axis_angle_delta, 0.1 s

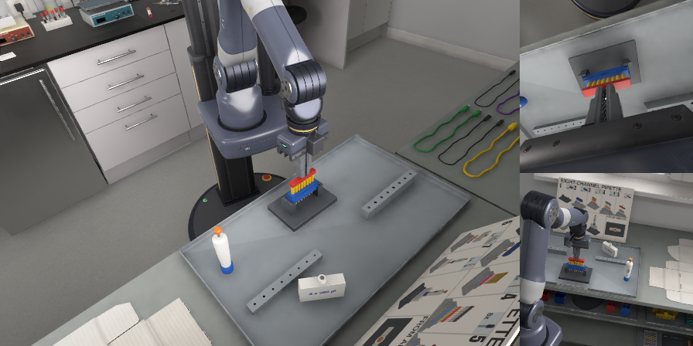R 472 -1 125, 0 0 -100, -28 96 0, 4. Base. Camera 990 -292 669, -69 25 -68, 41 91 -8

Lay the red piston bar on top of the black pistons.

position: 0.0 0.0 0.0; rotation: -0.92 -0.18 -0.35 0.1; gripper: 0.0
